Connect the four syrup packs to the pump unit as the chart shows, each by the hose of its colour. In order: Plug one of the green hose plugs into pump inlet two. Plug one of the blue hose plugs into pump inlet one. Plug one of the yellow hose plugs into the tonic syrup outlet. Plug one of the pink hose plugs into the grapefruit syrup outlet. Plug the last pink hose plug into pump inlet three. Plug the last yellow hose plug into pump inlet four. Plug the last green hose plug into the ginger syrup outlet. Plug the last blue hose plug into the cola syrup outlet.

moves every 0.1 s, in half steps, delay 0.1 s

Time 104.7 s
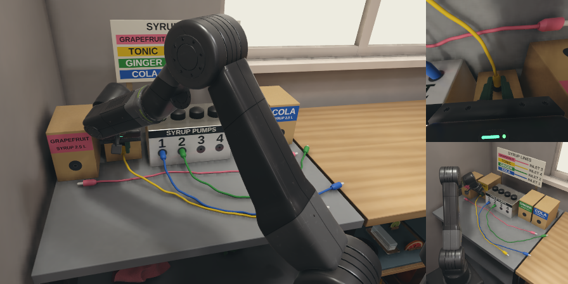C531 R436634456489589545403500477016e497534374

R496498520
hold
hold
R499498503
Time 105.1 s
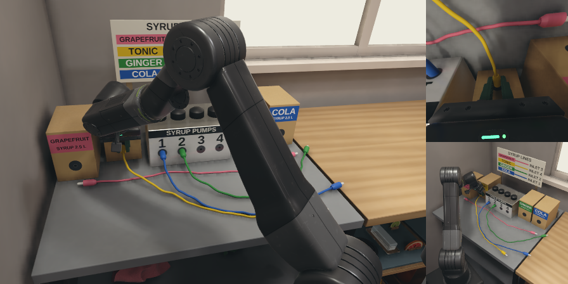C531 R436634457490589544403500476016e497535375

R503498497
R502498495
hold
hold
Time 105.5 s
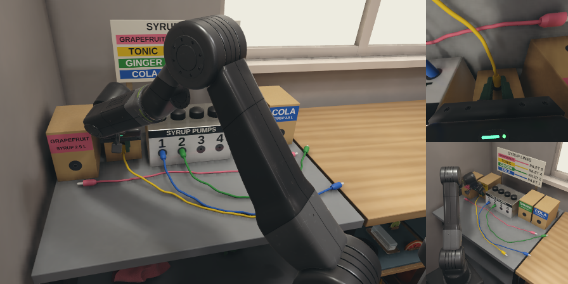C531 R436634457489588545403500476016e497534374

hold
hold
R503498497500500500510
R503496497500500500509
hold
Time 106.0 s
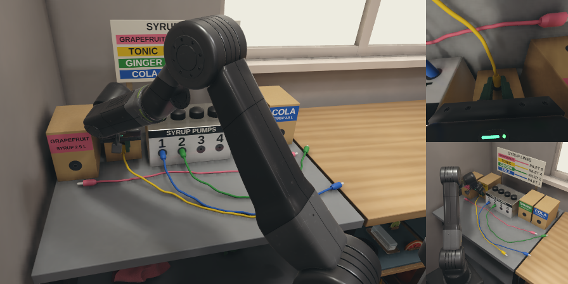C531 R436634457489588546403500476016e497534374

hold
hold
R501498497
hold
hold
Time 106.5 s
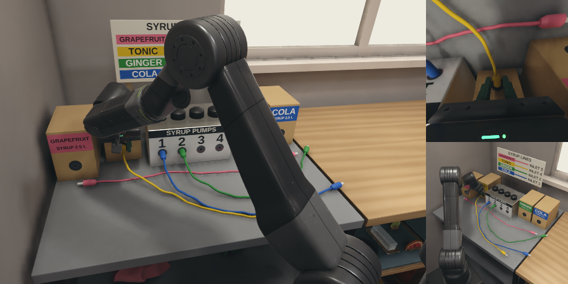C531 R436634456489588545403500476025e497534374

hold
R504490489
R506482480
R510470463500498500500
R511466447502492499500
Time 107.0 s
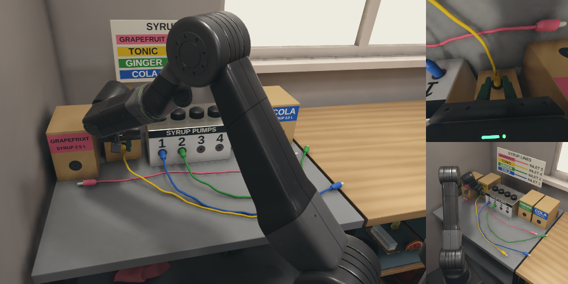C531 R437631452489588545403500476025e500531371

R508470439503484497500
R505482437502476495500
R502492436501468493500
R499498435503464492500
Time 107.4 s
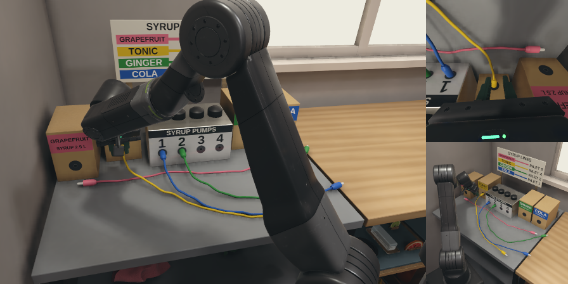C531 R437626439484588545409504459025e505525362

R499500435504464494500
R497500435504464494500
R498498437504464494500
R496498443504464494500
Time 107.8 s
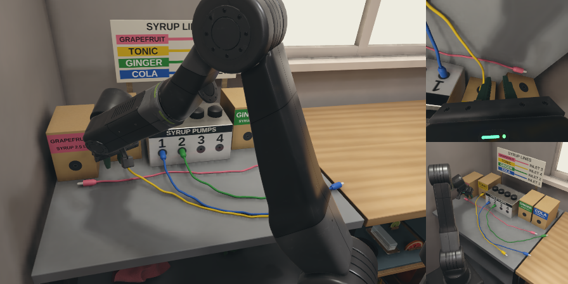C531 R436627425477588542424510436025e509521356

R494500457506464493500
R490500472506464495500
R485500485505464496500
R484500494506464495500
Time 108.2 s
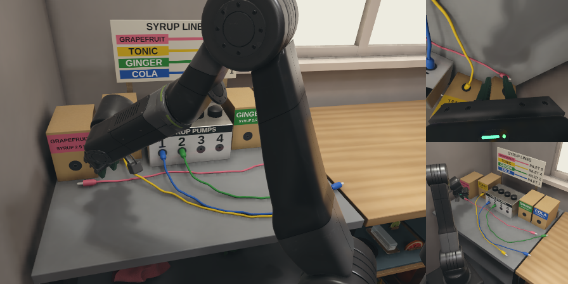C531 R434627418469587539444517419025e511520353

R482500499507464497500
R482500499507464497500
R482498499507464497500
R483500501507464497500
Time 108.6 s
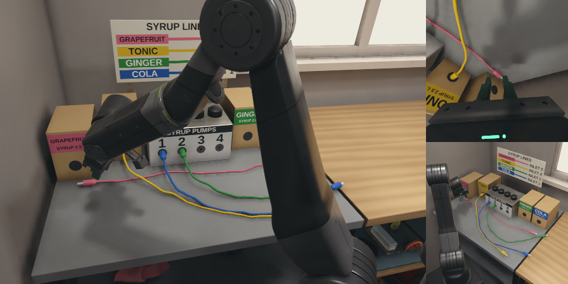C531 R430627418462586534469523408025e510520354

R482502504508464499500
R481506506509464500500
R480510509509464500500
R479512512508464499500
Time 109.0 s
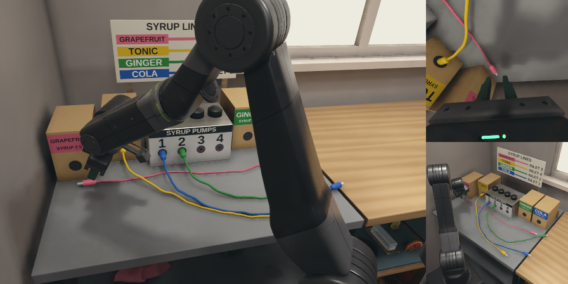C531 R425629419454584528495529404025e508522357

R480514513506464499500
R480514513507464501500
R480514513508464503500
R482512513508468503500
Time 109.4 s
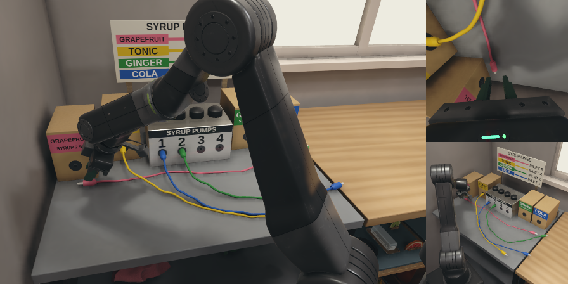C531 R420632422447583519520534408025e505525362

R486508508505476502500
R494504505504484500500
R498500501
hold
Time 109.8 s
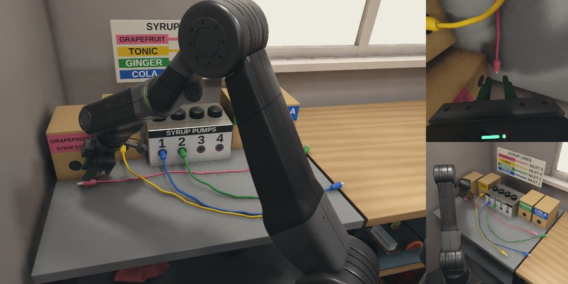C531 R418633424445582515531537413025e503527365

hold
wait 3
R503500501
hold
hold
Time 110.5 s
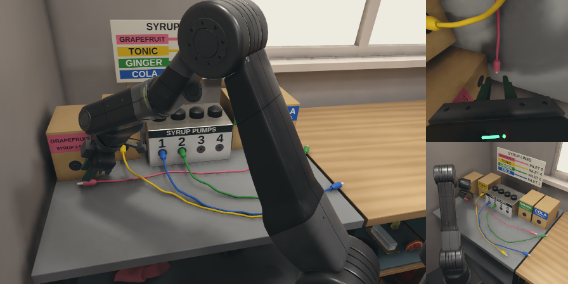C531 R418634424445582515531537413025e503527365

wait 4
R501506502498502501500
R500516504498506501500
R500530509497510499500
R499538512497512499500
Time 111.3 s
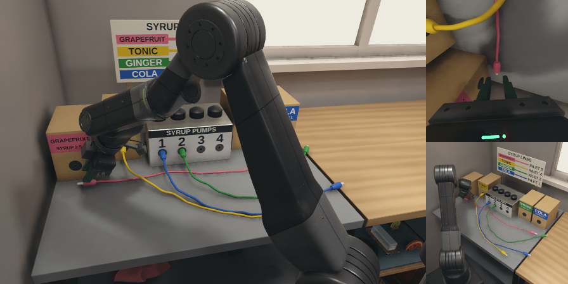C531 R418636425445582516529536411025e501529366

R499534512497510499500
R499522507496508500500
R503510497490504498500
R507504486482500495500
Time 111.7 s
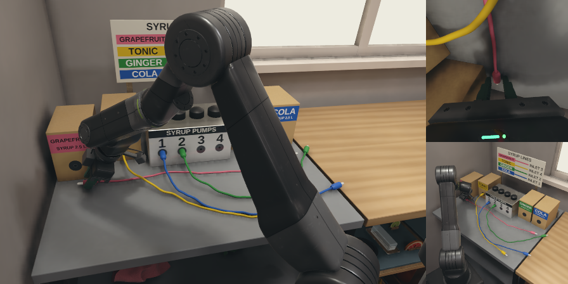C531 R417643427447583517523533408025e498531369

R507502482478500495500
R508502483478500495500
R506500489
R505498496496500500500
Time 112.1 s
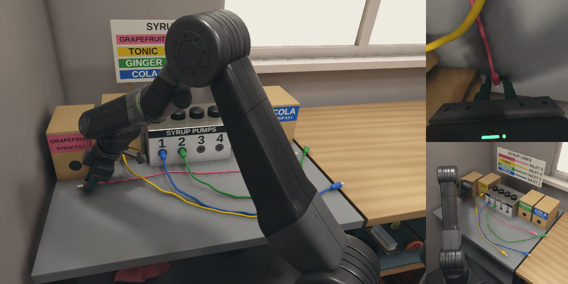C531 R418644424450587504524518405025e498532371

R501498497
hold
hold
R502498499
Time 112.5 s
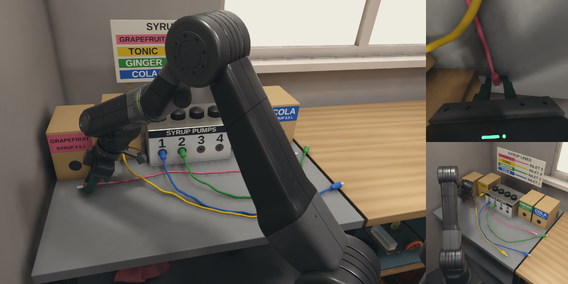C531 R418644423450587503524517404025e498532371

hold
hold
hold
hold
R502498499500500500475
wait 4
